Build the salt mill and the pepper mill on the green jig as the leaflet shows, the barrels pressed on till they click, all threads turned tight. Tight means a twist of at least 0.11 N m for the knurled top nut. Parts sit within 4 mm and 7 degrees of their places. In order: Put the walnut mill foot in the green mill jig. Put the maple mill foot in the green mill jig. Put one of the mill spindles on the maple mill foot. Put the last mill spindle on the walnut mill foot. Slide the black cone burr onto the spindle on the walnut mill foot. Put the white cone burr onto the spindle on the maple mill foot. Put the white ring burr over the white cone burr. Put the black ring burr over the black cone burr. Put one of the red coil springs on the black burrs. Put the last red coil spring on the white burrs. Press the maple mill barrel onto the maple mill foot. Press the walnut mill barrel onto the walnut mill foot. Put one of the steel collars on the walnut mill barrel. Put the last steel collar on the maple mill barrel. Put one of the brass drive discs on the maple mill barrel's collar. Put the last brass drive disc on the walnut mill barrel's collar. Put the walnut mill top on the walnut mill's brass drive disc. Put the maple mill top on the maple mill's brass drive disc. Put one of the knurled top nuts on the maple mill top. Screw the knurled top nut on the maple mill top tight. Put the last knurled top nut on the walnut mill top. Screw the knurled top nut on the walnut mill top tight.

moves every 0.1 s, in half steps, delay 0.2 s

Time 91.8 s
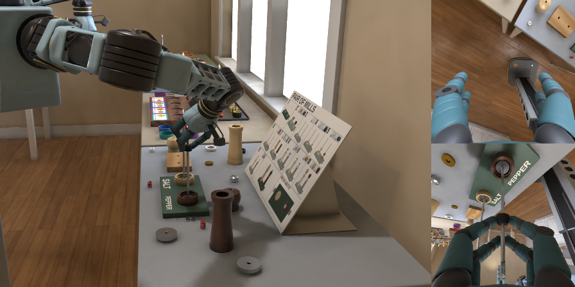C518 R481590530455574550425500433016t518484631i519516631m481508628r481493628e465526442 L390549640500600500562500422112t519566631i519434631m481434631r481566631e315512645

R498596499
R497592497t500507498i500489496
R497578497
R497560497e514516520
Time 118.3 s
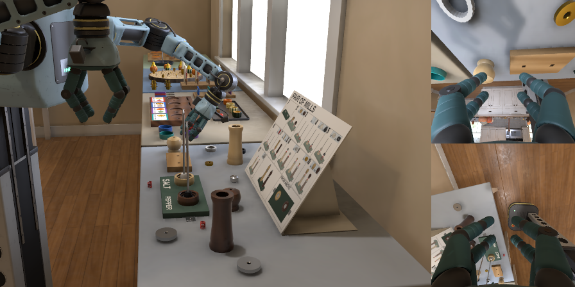C518 R448549448500600500400500504026t518478632i519521631m481521631r481479631e383519417 L477612633440580499501499400051t518534631i519466631m481466631r481534631e446531655

L566514554501556496500
L550522540501542496500
L529524525501526496500
L514522513
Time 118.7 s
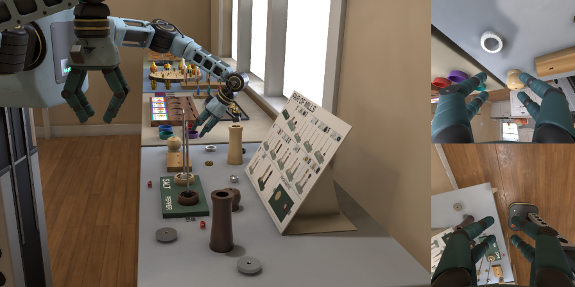C518 R449549448500600500400500504026t518478632i519521631m481521631r481479631e383520417 L489613645445581520464499407051t518534631i519466631m481466631r481534631e453532649

L504514506501508498500
hold
L500502500
hold
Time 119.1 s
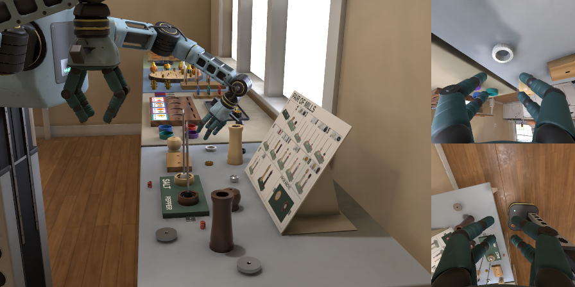C518 R448549448500600500400500504026t518478632i519521631m481521631r481479631e383519417 L493616648449582526454499411051t518534631i519466631m481466631r481534631e455534646

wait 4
L498498499
hold
hold
L498506499
L498514499
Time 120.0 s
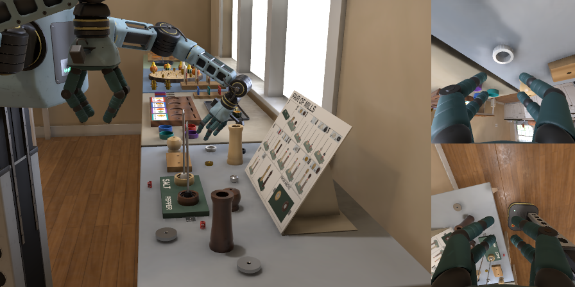C518 R448549448500600500400500504026t518478632i519521631m481521631r481479631e383519417 L493617648449582527453500412051t518534631i519466631m481466631r481534631e455535645

L498526499
L498536499
L498542499
L498544499
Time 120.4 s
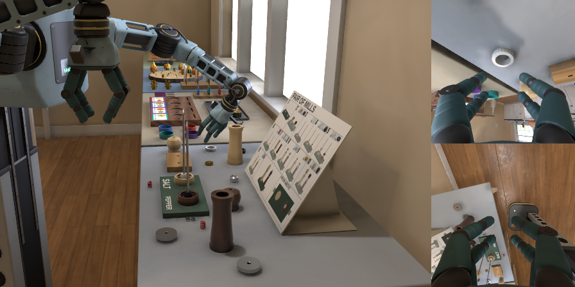C518 R448549448500600500400500504026t518478632i519521631m481521631r481479631e383519417 L493620648449582527453500412051t519534631i519466631m481466631r481534631e456536645

L498538499
L497530501
hold
hold
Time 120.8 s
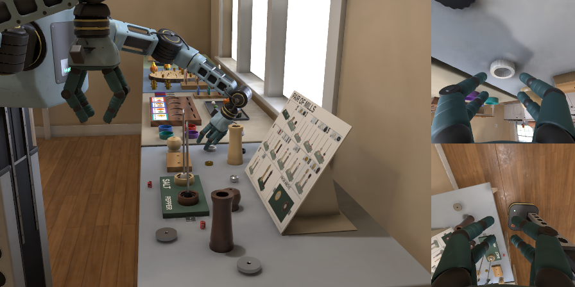C518 R448549448500600500400500504026t518478632i519521631m481521631r481479631e383519417 L493626648449582527453500412051t518534631i519466631m481466631r481534631e457540641

L498502499
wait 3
Lt500488500i500512500m500512500r500488500
hold
Lt500499500i500503500m500502500r500498500
